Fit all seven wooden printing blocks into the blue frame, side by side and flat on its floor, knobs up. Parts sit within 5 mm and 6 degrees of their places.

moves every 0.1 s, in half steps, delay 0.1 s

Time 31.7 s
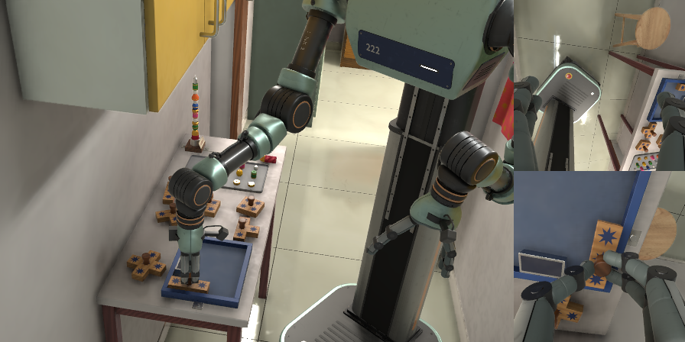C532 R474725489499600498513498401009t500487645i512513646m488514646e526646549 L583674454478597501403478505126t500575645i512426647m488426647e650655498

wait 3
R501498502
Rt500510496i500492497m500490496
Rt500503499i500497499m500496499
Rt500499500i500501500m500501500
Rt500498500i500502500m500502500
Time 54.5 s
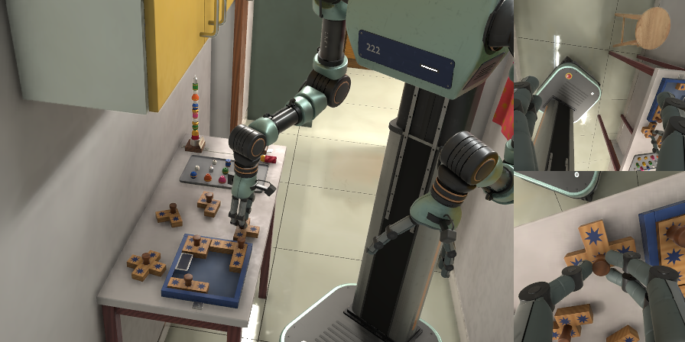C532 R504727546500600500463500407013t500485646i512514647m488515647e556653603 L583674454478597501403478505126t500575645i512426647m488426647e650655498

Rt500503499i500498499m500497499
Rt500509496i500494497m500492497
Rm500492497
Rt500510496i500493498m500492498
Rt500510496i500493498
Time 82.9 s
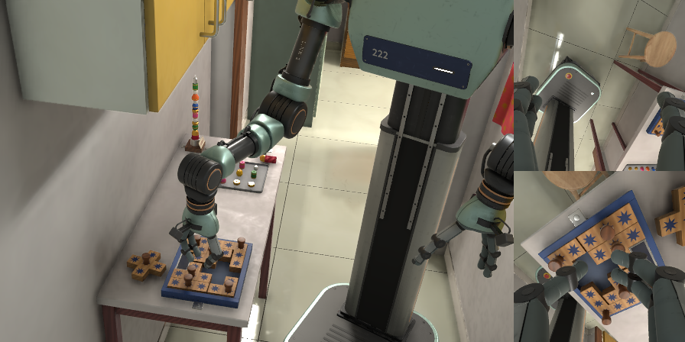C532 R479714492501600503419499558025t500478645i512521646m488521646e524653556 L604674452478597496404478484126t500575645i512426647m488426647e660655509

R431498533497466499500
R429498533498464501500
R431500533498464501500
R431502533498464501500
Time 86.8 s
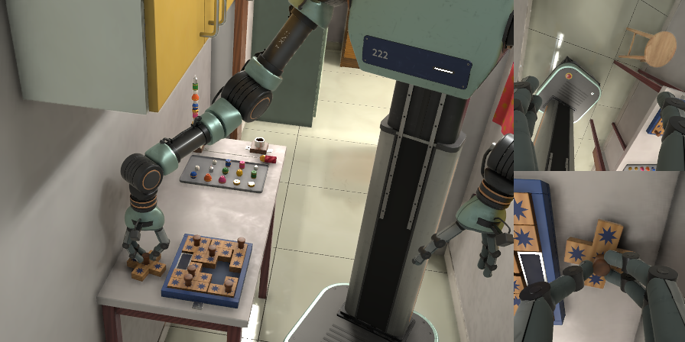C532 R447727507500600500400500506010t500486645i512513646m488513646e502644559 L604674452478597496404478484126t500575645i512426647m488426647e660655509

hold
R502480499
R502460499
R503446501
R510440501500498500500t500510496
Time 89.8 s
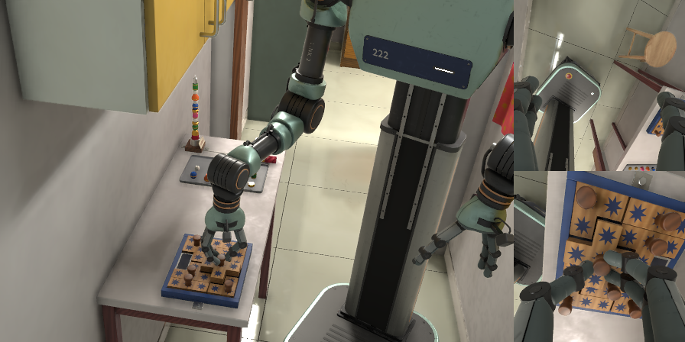C532 R492721502497600500401497485010t500486645i512513646m488512646e536656569 L604674452478597496404478484126t500575645i512426647m488426647e660655509

R501514502
R501510502
R501504502
R501502502
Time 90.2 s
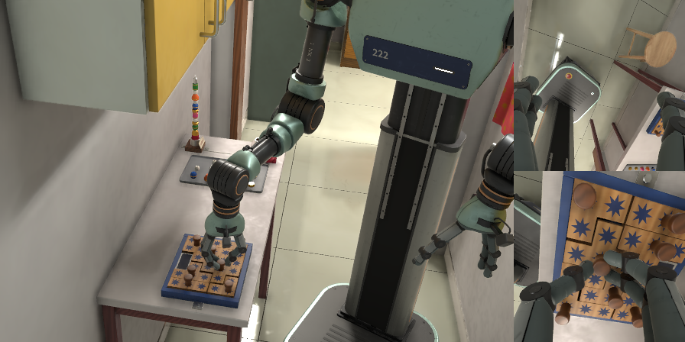C532 R492725502497600500401497485010t500486645i512513646m488512646e536656568 L604674452478597496404478484126t500575645i512426647m488426647e660655509

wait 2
Rt500510496i500491497m500491497
Rt500504499i500497499m500497499
Rt500499500i500501500m500501500
Rt500498500i500502500m500502500
Rt500497500i500503500m500503500
Rt500496500i500504500m500504500
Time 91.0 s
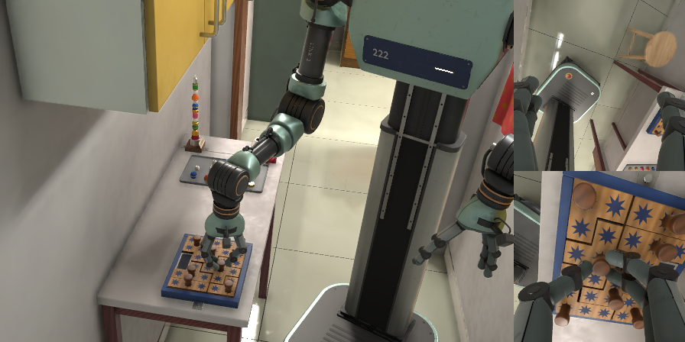C532 R492725502497600500401497485015t500483645i512515646m488515646e536656568 L604674452478597496404478484126t500575645i512426647m488426647e660655509

Rt500495500i500506500m500506500
Ri500504500
hold
Ri500501500
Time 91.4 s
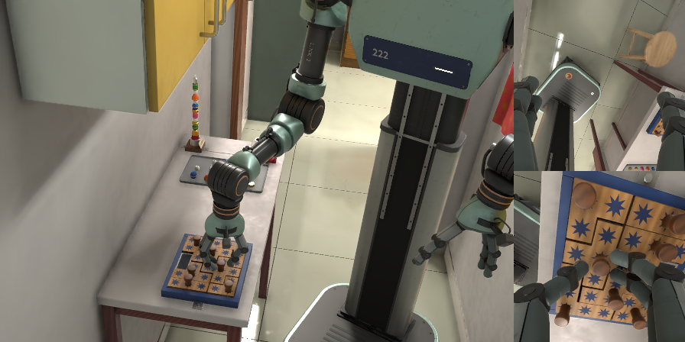C532 R492725502497600500401497485025t500479645i512520646m488520646e536656568 L604674452478597496404478484126t500575645i512426647m488426647e660655509

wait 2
R501478502t500499500
R503456501t500495500i500505500m500505500
R506440501499500498500t500487500i500513500m500513500
R509434504t500480500i500520500m500520500
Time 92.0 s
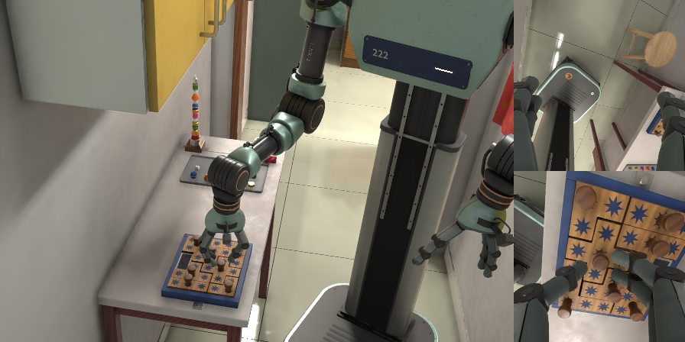C532 R492721502497600500401497485028t500477645i512522646m488522647e537656569 L604674452478597496404478484126t500575645i512426647m488426647e660655509

R521438503501500497500t500483500i500517500m500517500
R538448504i500511500m500511500
R554462507501500497500
R564474507
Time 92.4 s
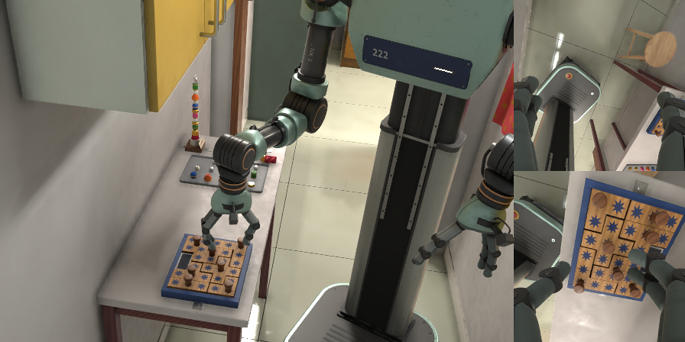C532 R497708502498600500401498485066t500458645i512541647m488541647e540656570 L604674452478598496404478484126t500575645i512426647m488426647e660655509

R556484507
R542492507502500499500
R524498504
hold
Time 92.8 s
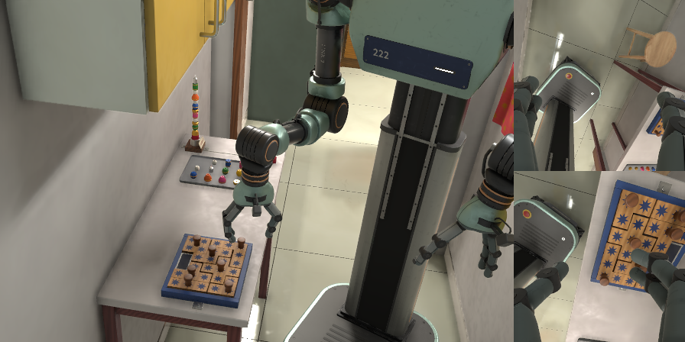C532 R509704504499600500401499485069t500456645i512543647m488542647e553656570 L604674452478597496404478484126t500575645i512426647m488426647e660655509

hold
hold
hold
hold
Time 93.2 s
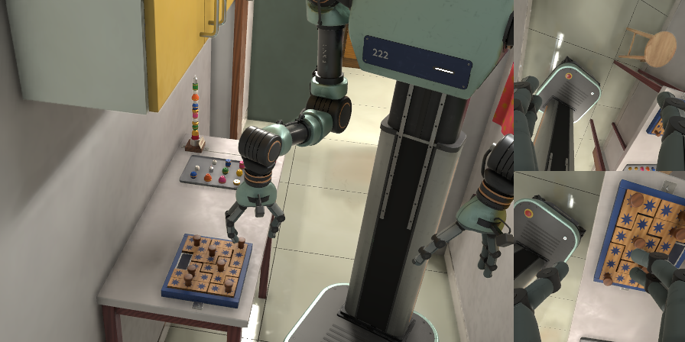C532 R510704504500600500401500485069t500456645i512543647m488542647e554656569 L604674452478597496404478484126t500575645i512426647m488426647e660655509

hold
hold
hold
hold
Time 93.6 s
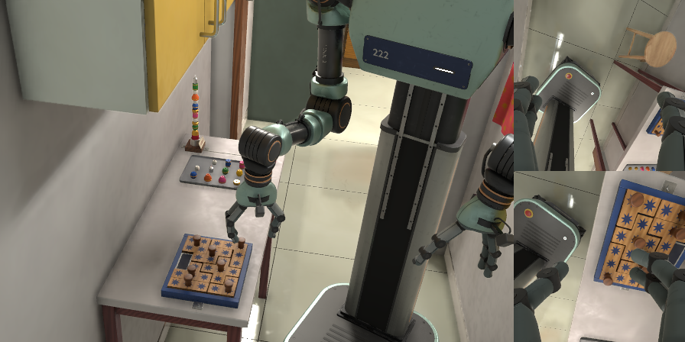C532 R510704504500600500401500485069t500456645i512543647m488542647e554656569 L604674452478597496404478484126t500575645i512426647m488426647e660655509

hold
hold
hold
hold
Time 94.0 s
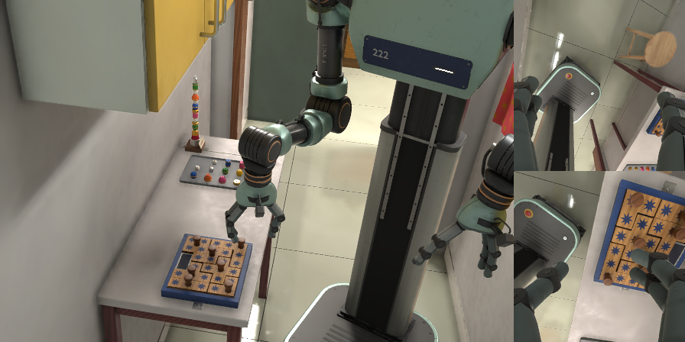C532 R510704504500600500401500485069t500456645i512543647m488542647e554656569 L604674452478597496404478484126t500575645i512426647m488426647e660655509

done
